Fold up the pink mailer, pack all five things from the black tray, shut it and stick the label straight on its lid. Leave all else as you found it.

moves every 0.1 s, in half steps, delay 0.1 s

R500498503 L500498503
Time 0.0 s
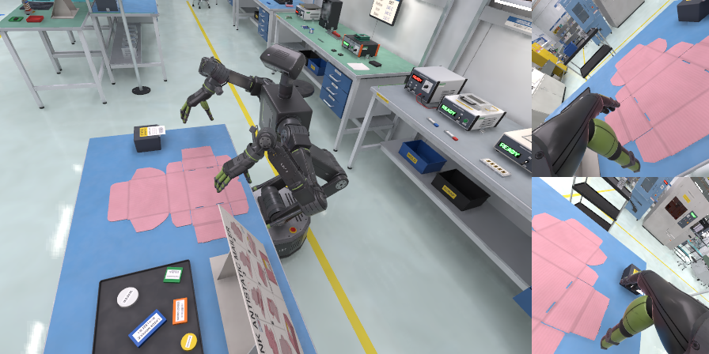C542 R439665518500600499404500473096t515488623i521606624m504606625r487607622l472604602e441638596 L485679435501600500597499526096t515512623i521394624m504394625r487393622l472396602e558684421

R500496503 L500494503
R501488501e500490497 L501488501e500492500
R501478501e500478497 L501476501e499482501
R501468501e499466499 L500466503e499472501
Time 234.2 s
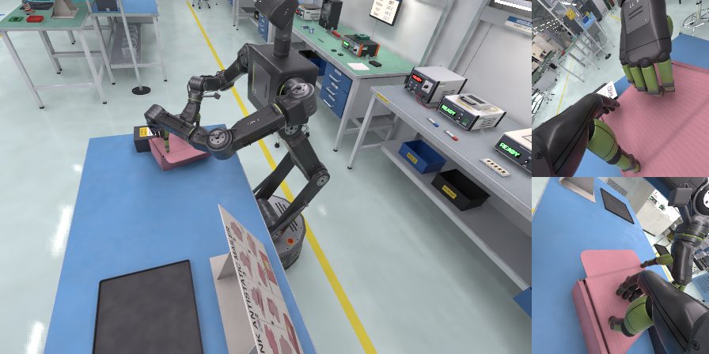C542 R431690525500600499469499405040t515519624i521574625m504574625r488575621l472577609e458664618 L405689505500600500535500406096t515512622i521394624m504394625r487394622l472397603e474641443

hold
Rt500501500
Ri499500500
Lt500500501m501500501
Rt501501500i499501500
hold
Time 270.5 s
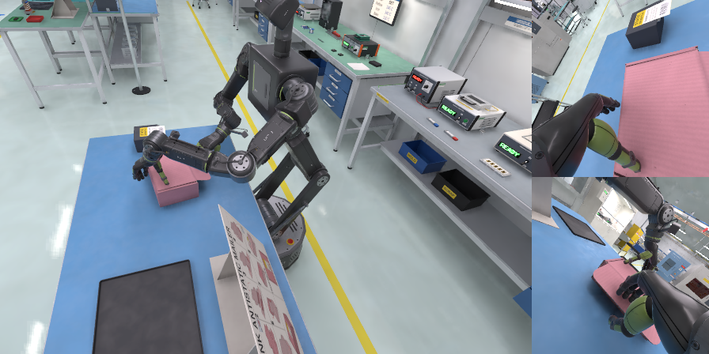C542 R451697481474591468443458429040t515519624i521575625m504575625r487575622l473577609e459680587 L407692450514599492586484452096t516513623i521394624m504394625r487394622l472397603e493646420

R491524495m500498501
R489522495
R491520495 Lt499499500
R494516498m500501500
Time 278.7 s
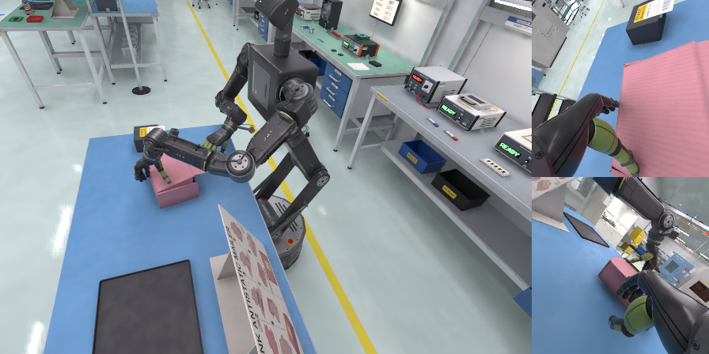C542 R459694486475591467446459426040t515519624i521574626m504575625r488575622l473577609e460679592 L410692450519598491588478457096t513515621i521394624m504394625r487394622l472397603e492645420

R487500494 L499492504495500490500t502497502
R483500493 L499492504493500487500
R481500492 L498492506495500488500
R480500490r499503500 L499492504495500490500i501501501
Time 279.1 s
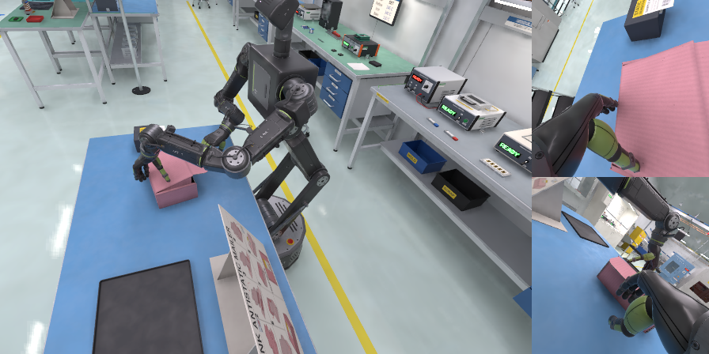C542 R456694485475591467446459426040t515519624i521574626m504575625r488571621l473577609e459679591 L409690450527595487586470458096t515512623i519392623m504394625r487394622l472397603e487642423

R476498489r499505500 L500494506495502490500
R473496487e476490489 L502494507497502491500i503504502
R471494485r498507501 L502494507497502489500i503507503
R469490484r498508501 L502492507495502488500
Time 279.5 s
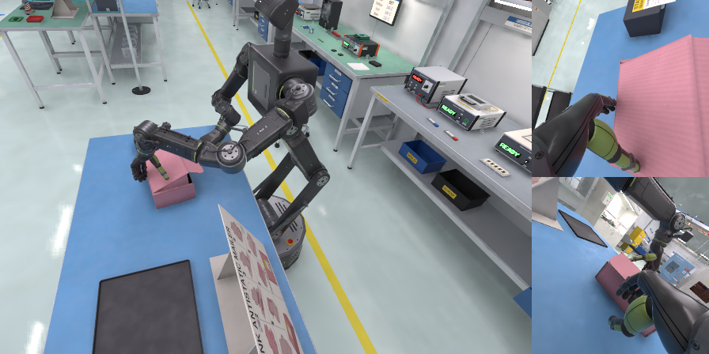C542 R451694482475591467446459427040t515519624i521574626m504575625r488570621l473577609e455677589 L408689450534593484584462460096t515512623i518389622m504394625r487394622l472397603e483640426

R469486484r498509501 L501492509495504488500i504510504
R471486485r499509500 L500494506495504488500i505509504
R471490485 L502494507495502488500i505509503
R471492485 L504494507497502491500t501497501i505508503
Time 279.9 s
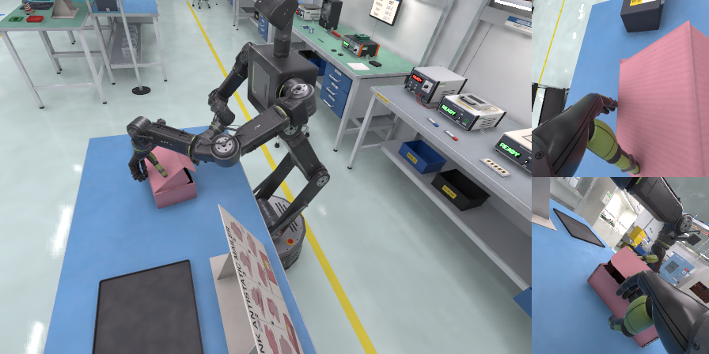C542 R445692479475591467446459427040t515519624i521574626m504575625r487576621l473577609e452676586 L408688451542588479580453462096t514514622i520396625m504394625r487394622l472397603e478637431

R471496485r499505501
R475498486 Lt502497501i503501501
R484498491r499503501 Li502500500
Lt502497501i502500500
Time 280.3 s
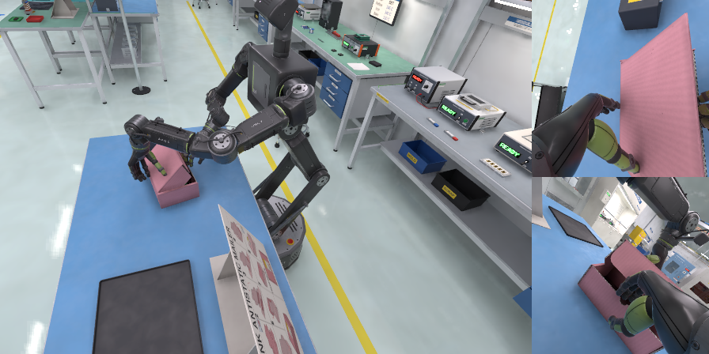C542 R440692476476591467446459426040t515519624i521574626m504575625r487577622l473577609e450675584 L408687451544587478579451462096t514513622i522399626m504394625r487394622l472397603e477636432

R498496499r500503500 Li502499500
Rr500503500 Lt502497501i501498499
Rr500502500 Li501497499
Lt503496501
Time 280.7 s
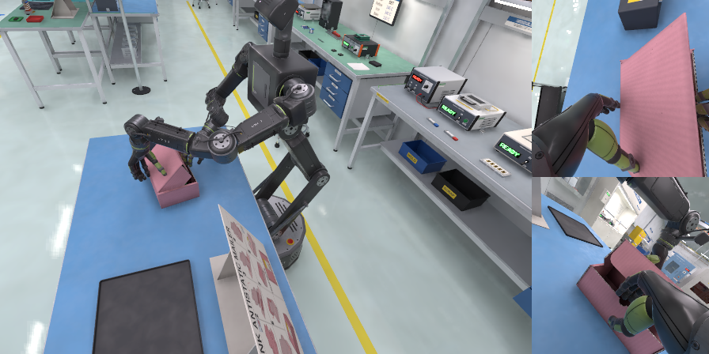C542 R440692476476591467446459426040t515519624i521574626m504575625r487576622l473577609e450675584 L408687451544587478578451462096t514513623i523396625m504394625r487394622l472397603e477636432

L504502501501500502500i500498499
R496498501500498500500 L502504499504498507500t504496501
R494498500r500502500 L504508495507496512500t504495501i499499500
R496496499500498500500 L507510496508494515500t504496501
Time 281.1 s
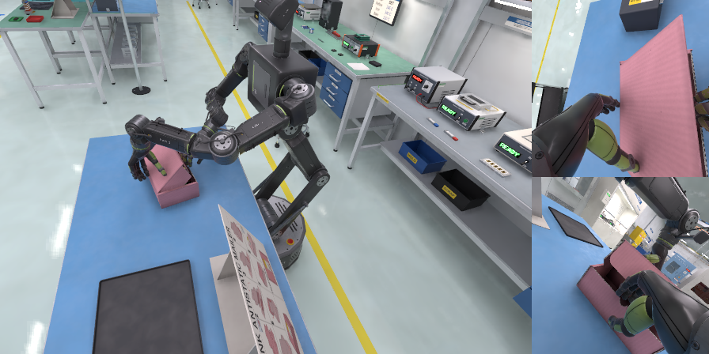C542 R439692476476591467446459426040t515519624i521574626m504575625r487575622l473577609e449674584 L407688451540589480581455462096t515511623i522394624m504394625r487394622l472397603e479637430

L511510499506492514500i499500500
R500498500 L510508503507490512500
L510508503507490512500
L510508503504490514500e526514477
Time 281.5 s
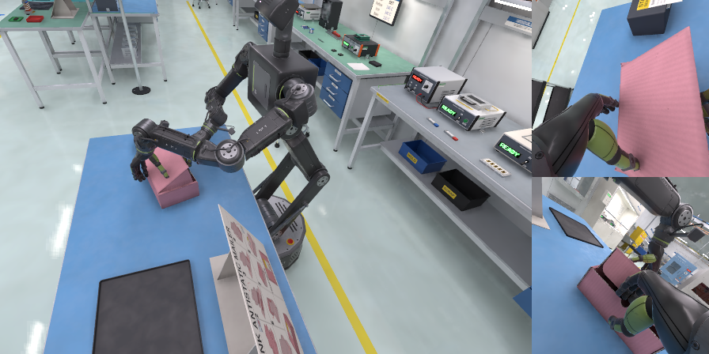C542 R439692476476591467447459426040t515519624i521574626m504575625r488574622l473577609e449674585 L408689451533594487587465465096t515510623i521394624m504394625r487394622l472397603e485641425

R502498501 L510510503504490514500
R507496504r500505500 L511510504506492514500
R514494509e499496504 L511512505506492514500i501501500
R523494513 L511512505506490514500t505498500
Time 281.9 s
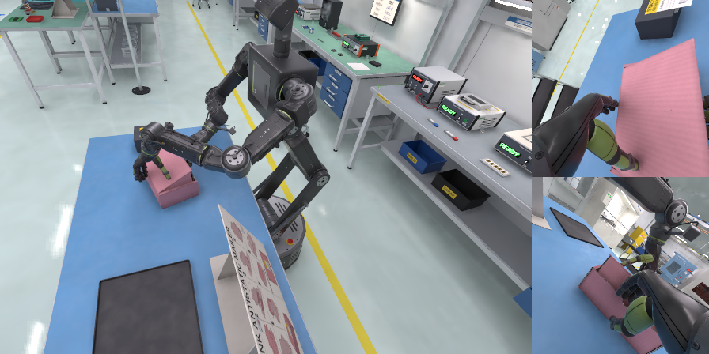C542 R440691477476591467447459426040t515519624i521574626m504575625r488574621l473577609e449674585 L409690451525597491592474470096t514510623i520394624m504394625r487394622l472397603e490643421

R532492518r499505501 L511512505506490514500i501502500
R541492523r499502500 L509510505504490516500i501504501
R543488524r500498500 L509508505504490516500t504498501i500500501
R542490521r500496500 L509512505504492516500t504498501i500500501
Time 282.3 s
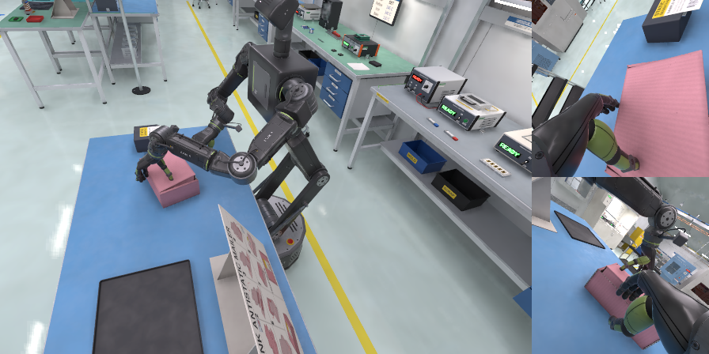C542 R448690481476591467447459426040t515519624i521574626m504575625r487578622l473577609e452676588 L410692452515599496596484476096t516510622i521396624m504394625r487394622l472397603e495647418

R536494519 L507512504504494516500t503497501i500498500
R528496517e508504507 L509514505505492516500
R521494513e503500505 L509512505505492516500
hold
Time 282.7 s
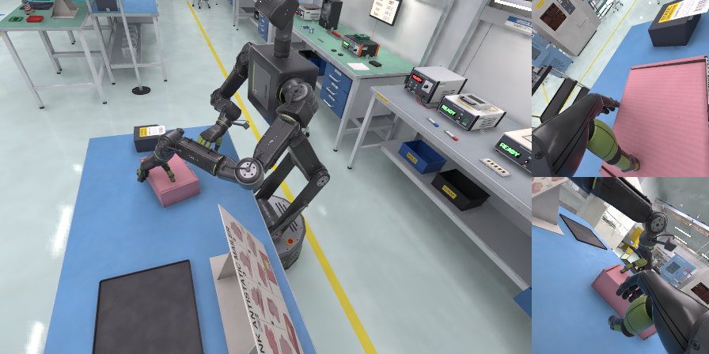C542 R454688485476591467447459426040t515519624i521574626m504575625r487575622l473577609e455677589 L411692453505600499598495481096t514510623i521394624m504394625r487394622l472397603e501650416

R506498502 L505514504501498504500
R502500501 L505514504
Lt506497501
hold
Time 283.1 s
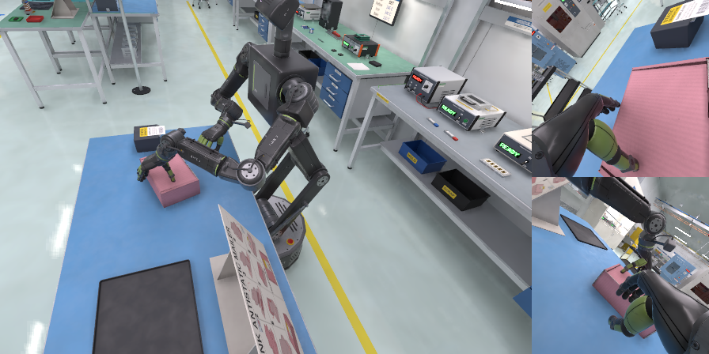C542 R455688485476591467447459426040t515519624i521574626m504575625r487575622l473577609e455677589 L411692453504600499598496481096t514511623i521394624m504394625r487394622l472397603e501650416

hold
Lt507497501
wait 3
Lt508497501
hold
hold
Lt508497501
hold
hold
Lt509497501
hold
hold
Lt508498501
hold
hold
Lt507498500
hold
Lt506498500
hold
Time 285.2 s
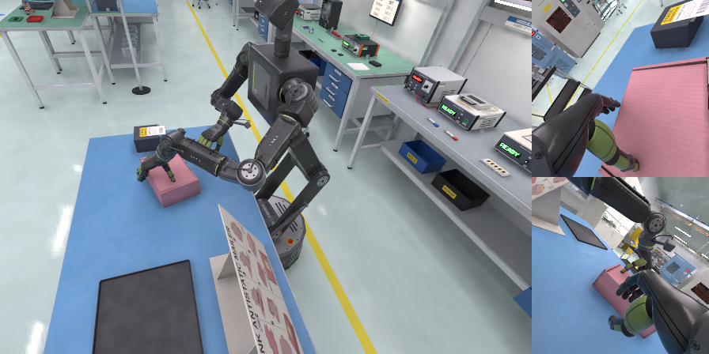C542 R455688485476591467447459426040t515519624i521574626m504575625r487575622l473577609e455677589 L411692453504600499598496481096t514510622i521394624m504394625r487394622l472397603e501650416

Lt504497501
Lt505497501
hold
hold
hold
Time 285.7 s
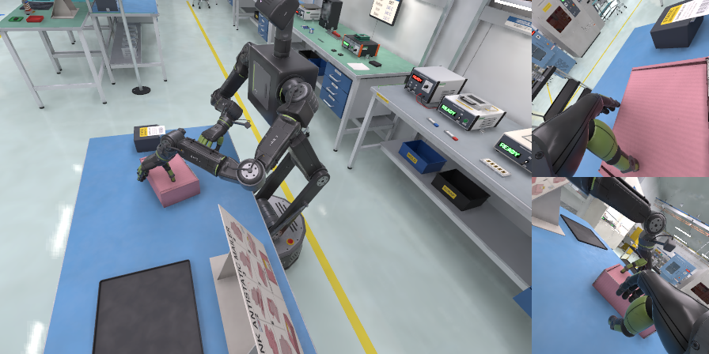C542 R455688485476591467447459426040t515519624i521574626m504575625r487575622l473577609e455677589 L411692453504600499598496481096t514511622i521394624m504394625r487394622l472397603e501650416

hold
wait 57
R495494511492502506500t500502500i500497500m500497500r500497500l500497500 L505492504t504494503i500502501m500502500r500502500l500502501
R488488519483504514500t500505500i500495500m500495500r500495500l500495500 L506470502t502480503i500512501m500512500r500511500l500510505
R483484528478506518500t500501500i500499500m500498500 L511452493501510504500t499483501l500510505
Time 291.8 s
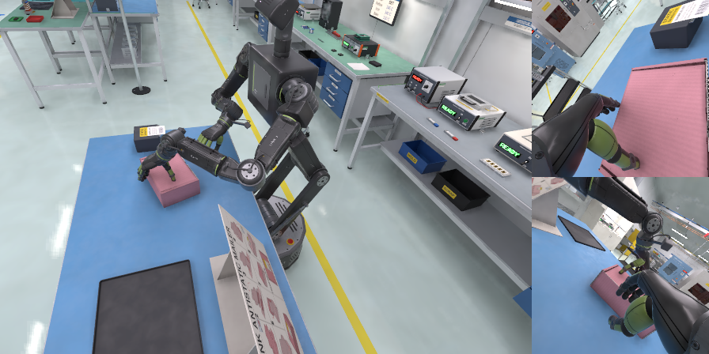C542 R453687487471588462448452429036t515521624i521572626m504572625r487572622l473574609e457677594 L411690453504600499598496481091t517504625i521398625m504397625r487397622l473401605e501650415

R479482533474508523500t501509499i500495499m500498499 L517450484501522504500t498490499i500512500m500512500r500510499l500511504
R477482535471508525500t500502500i500499500m500498500 L522462475501528502500t499494499i500511500m500512500r500511500l500511502
R477482533470508524500t501507499i500495499m500497499e525484560 L525478474501532502500t499489500i500512500m500512500r500511500l500512501
R472484537471510525500t500498500i500501500m500501500 L523484472501534502500t500487500i500512500m500512500r500512500l500512500
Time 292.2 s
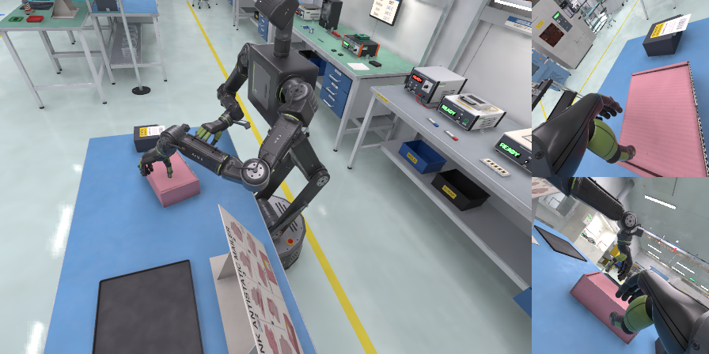C542 R447683493455572447454431444028t515526624i521568625m504570625r487570622l473572609e463674608 L415682448502600499592498462060t515489625i521415626m504414625r487412622l473417609e505646410

R466486542471512525500m500500501 L523486472502534501500t500489500i500512500m500512500r500512500l500511500
R456486554474516523500t499497501m500500501 L525486472502534501500t500492500i500512500m500512500r500512500l500504500
R446488565480520519500e508472542 L527486473502532501500t500500499i500502500m500501500r500508500l500501500
R436492572487524515500e496466539 L525486472501532502500t501490498i499506499m500503499r500507500l500502500
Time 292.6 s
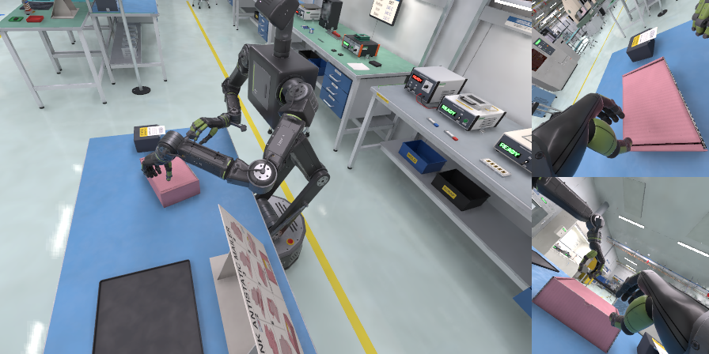C542 R437679505438553442462415463030t515524624i521569625m504570626r487570622l473572609e467669618 L421680442501600500580499440036t515478624i521428626m504427625r487426622l473425609e509643406

R431494575493528508500 L523488474499532502500t500499500i500502500m500501500l500503500
R430496577496530505500 L519490479500526500500t501489498i500509499m500506499
R430496579496530505500 L517492484500520500500t499502501i500501500m500504500
R430496577496530505500 L511494493500510500500t500495499i500503499m500502499
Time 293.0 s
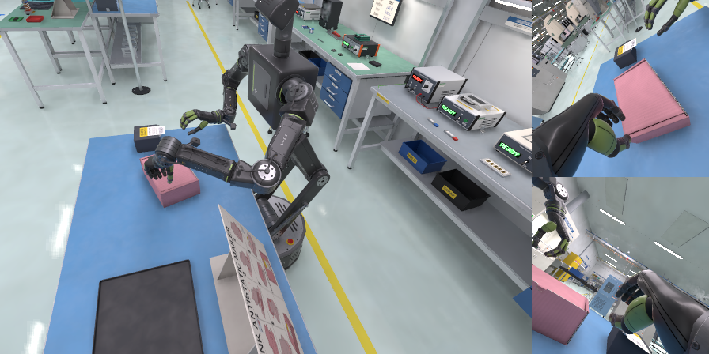C542 R421678522424547454460412475030t515524625i521569625m504569626r487570622l473572609e467661626 L425678437499600500566500425024t516471623i521433625m504430625r487430622l473428609e511642405

R431498575498530506500 Lt499505501i500497500m500501500
R433508574498528506500e491480514 L500498500500500500500
R442522566496524505500e494488506 Li500498501m500500501
R464542543499516504500e502508494
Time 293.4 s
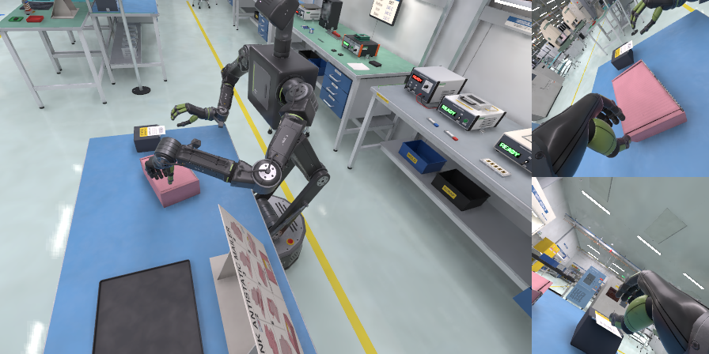C542 R406680538415543469460410485030t515524625i521569625m504569626r487570622l473572609e466657629 L425677437500600500565500424030t515475624i521431625m504430625r487430622l473428609e511642405

R486560519499508502500e509524484
R489558501
R483540495
R487520496
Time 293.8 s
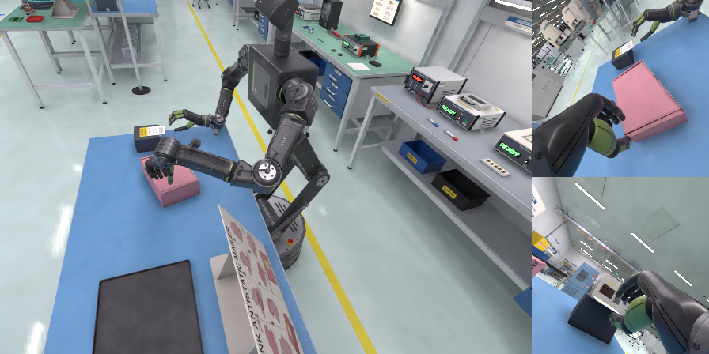C542 R402692540414542472460409487030t515524625i521569625m504569626r487570622l473572609e467662625 L425677437500600500565500424030t515476624i521431626m504430625r487430622l473428609e511641405

hold
hold
L504498501
R501498498
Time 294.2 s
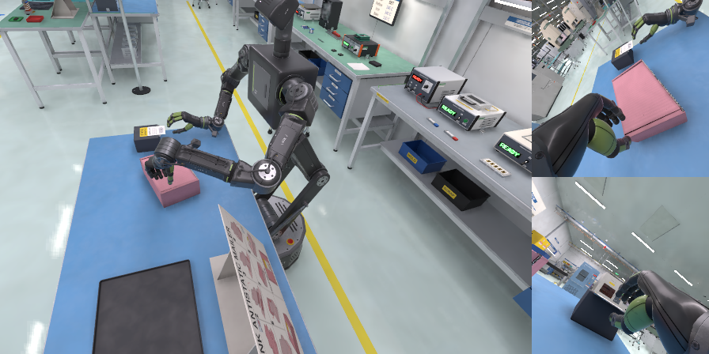C542 R401693540414542472460409487030t515524625i521569625m504569626r487570622l473572609e467662625 L425677437500600500565500424030t515476624i521431626m504430625r487430622l473428609e511642405

R485498493
R470498489
R468498488
R472498489
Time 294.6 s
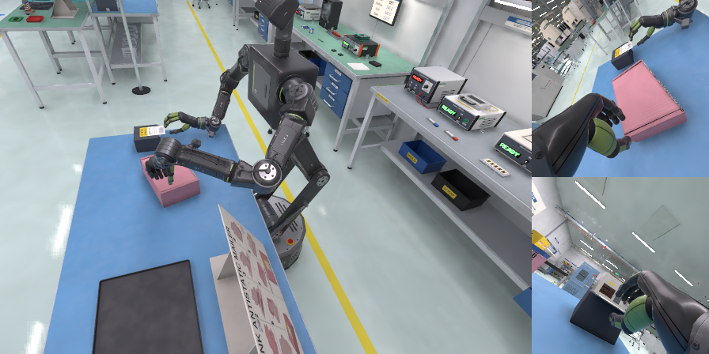C542 R396693538414542472460409487030t515524625i521569625m504569626r487570622l473572609e465664623 L425678437500600500565500424030t515476624i521431626m504430625r487430622l473428609e511642405

R477496493
R481498494
R490498497
R498498499
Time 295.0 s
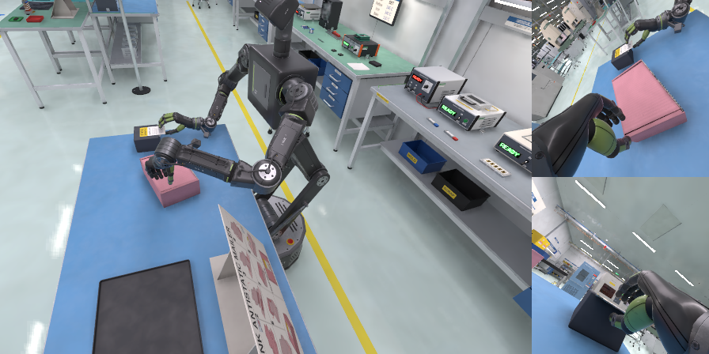C542 R392693536414542472460409487030t515524625i521569625m504569626r487570622l473572609e463664621 L425678437500600500565500424030t515476624i521431626m504430625r487430622l473428609e511642405

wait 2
Rt500506500i500496501m500494500r500494500l500495500
hold
Rt500506500i500495500m500494500r500494500l500495500
Rt500505500i500493500m500494500r500494500l500496500
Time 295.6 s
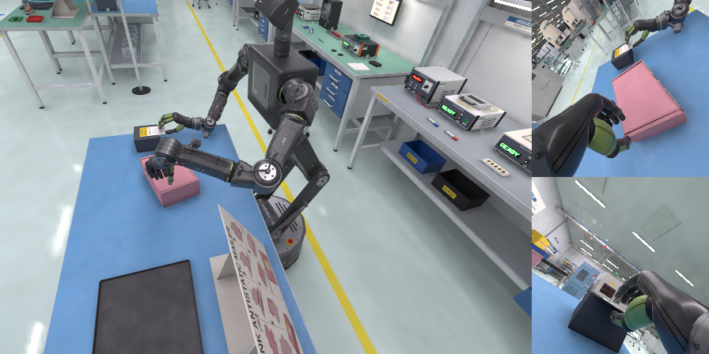C542 R392693536414542472460409487020t515530625i521566626m504564626r487564622l473567609e463664621 L425678437500600500565500424030t515476624i521431626m504430625r487430622l473428609e511642405

Rt500505500i500493500m500494500r500494500l500496500
Rt500505500i500494500m500494500r500494500l500496500
Rt500505499i500493499m500494499r500494500l500496500
Rt500505500i500493500m500494500r500494500l500496500
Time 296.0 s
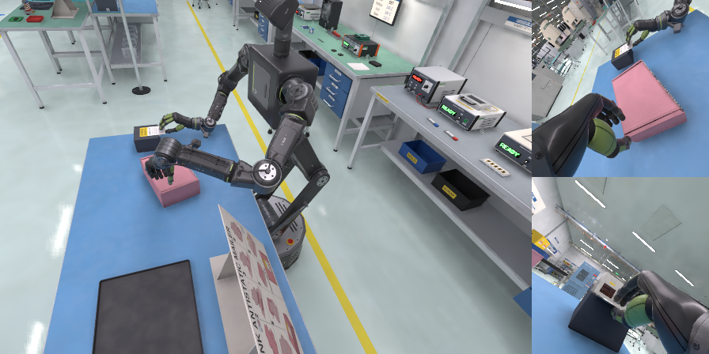C542 R392693536414542472460409487006t515536625i521558626m504556626r487557622l473562609e463664621 L425678437500600500565500424030t515476624i521431626m504430625r487430622l473428609e511642405

Rt500505500i500494500m500494500r500494500l500496500
Ri500495500m500496500l500496500
Rt500503499i500497499m500499499r500494499l499491500
Rt501508497i500495498m500498498l500490500
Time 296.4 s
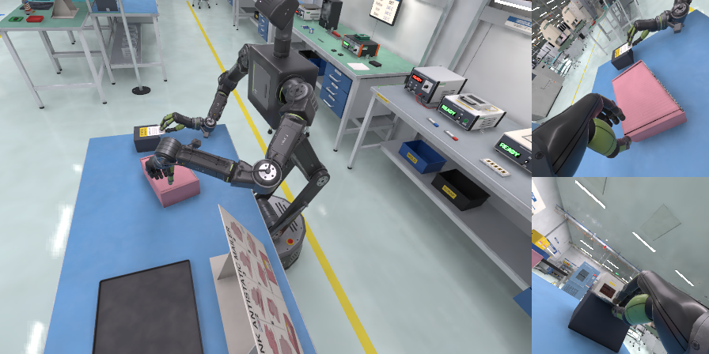C542 R392693536414542472460409487000t515538625i521553626m504553626r487551622l472556609e463664621 L425677437500600500565500424030t515476624i521431626m504430625r487430622l473428609e511642405

Rt502514494i499493496m500496497r501497499
Rt502517494i499494497r501498499
Rt502517494i499492497m500496499r501497499l500499500
R506490502t501515495r501497499
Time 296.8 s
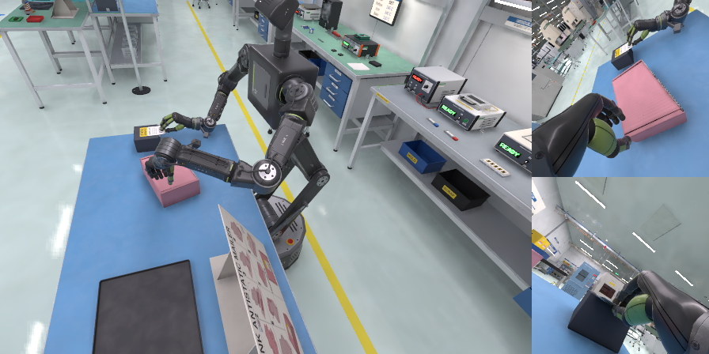C542 R392693536414542472460409487000t515539624i521552626m504552625r487550622l473549609e463664621 L425678437500600500565500424030t515476624i521431626m504430625r487430622l473428609e511642405

R511474504
R515458505r501496498
R519446506i499491496m501496498
R513432504r500499499
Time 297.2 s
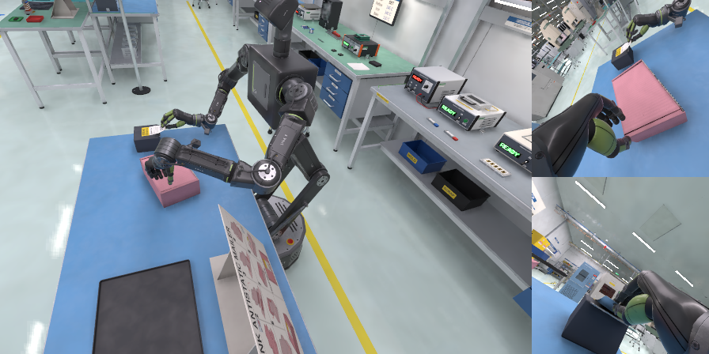C542 R394685537414542472460409487000t515541624i521552626m504552626r488547621l473549609e463661624 L425677437500600500565500424030t515476624i521431626m504430625r487430622l473428609e511642405

R506418502e483464520
R507422485496498499500
R515438459489498495500
R523460432480498490500
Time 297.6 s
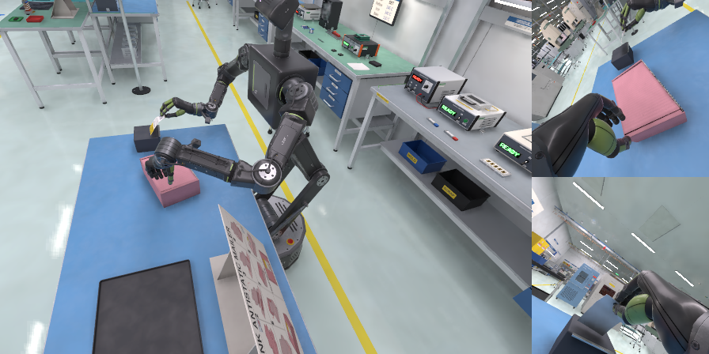C542 R396670533415543470458410490000t515541624i520552626m504552626r488547621l473549609e461658625 L425678437500600500565500424030t515476624i521431626m504430625r487430622l473428609e511641405

R528476410474498488500
R527490399473496487500e496572411
R528494396471496487500e496566403
R527494398471496487500e502560398
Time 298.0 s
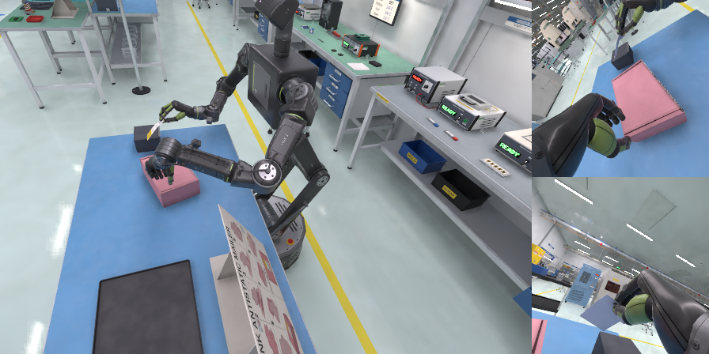C542 R402667512420544459449414507000t515541624i520552626m504552626r488547621l473549609e460673607 L425678437500600500565500424030t515476624i521431626m504430625r487430622l473428609e511641405

R529494398473496487500e509552396
R533498401476496489500e513542397
R539500401480496490500e517534398
R544504405487498494500t501512496m500495497e520526401
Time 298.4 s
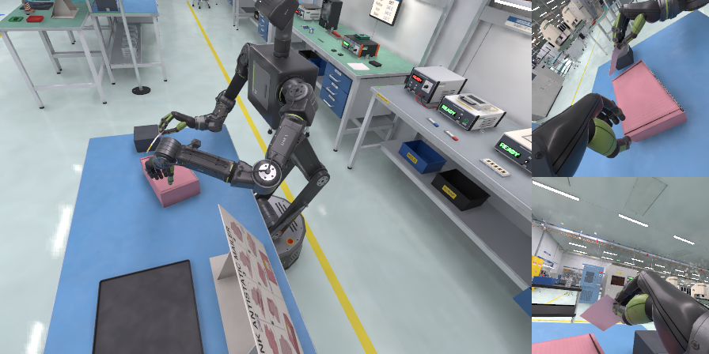C542 R409667489425543449441422520000t515541624i520552626m504552626r488547621l473549609e463682584 L425678437500600500565500424030t515476624i521431626m504430625r487430622l473428609e511642405

R550506406e523518405
R548508419498498499500e523512417
R538508436e519506437
R524504461e511502457
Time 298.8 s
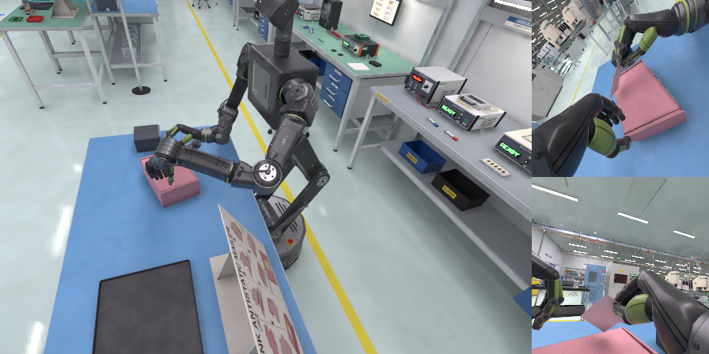C542 R418669471426542447440423522000t515541624i520552626m504552625r488547621l473549609e468685566 L425678436500600500565500424030t515476624i521431626m504430625r487430622l473428609e511642405

R510500486500500500500
hold
hold
hold
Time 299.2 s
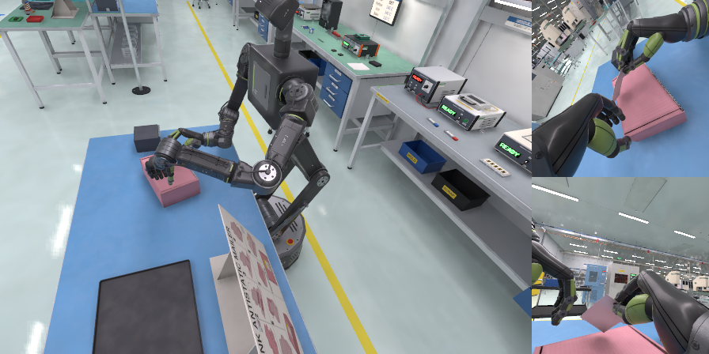C542 R420669469426542448440423522000t515541624i520552626m504552625r488547621l473549609e469686564 L425678437500600500565500424030t515476624i521431626m504430625r487430622l473428609e511642405

hold
hold
hold
R499498504
hold
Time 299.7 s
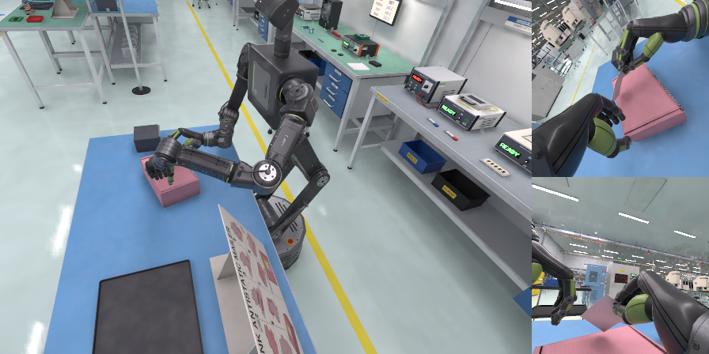C542 R420669469426542448440423522000t515541624i520552626m504552625r488547621l473549609e469685564 L425678437500600500565500424030t515476624i521431626m504430625r487430622l473428609e511642405

hold
hold
R501502502508494507500 L493504508
R501508502519490514500 L485508514
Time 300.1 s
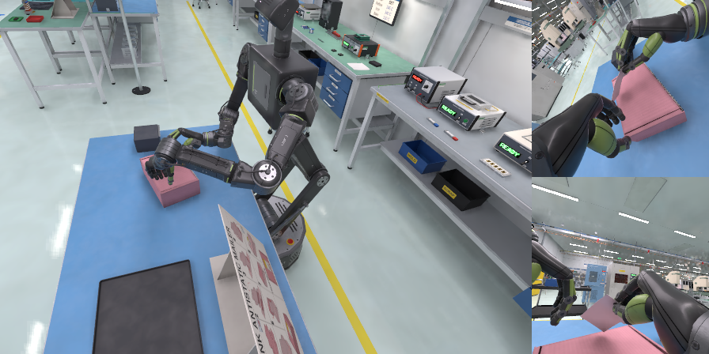C542 R419670469426542447441421519000t515541624i520552626m504552625r488547621l473549609e468685565 L424678437500600500565500424030t515476624i521431626m504430625r487430622l473428609e511642405

R499510504524486518500 L482510517
R499512504526484518500 L485508516
R499512504526484518500 L491504510
R501510502526484518500
